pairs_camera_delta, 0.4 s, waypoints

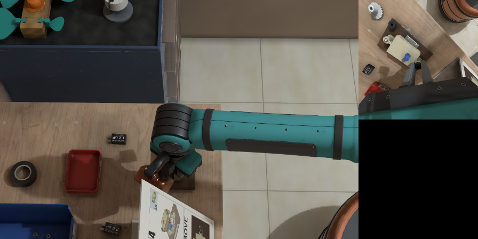R -6 119 1399, 2 46 89, 79 54 -29, 16. Camera 1363, -2 -46 -89

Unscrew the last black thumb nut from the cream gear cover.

position x=+0 y=+0 z=+1 rotation rx=+0.0 ry=+0.1 rz=+0.0 grip=+15
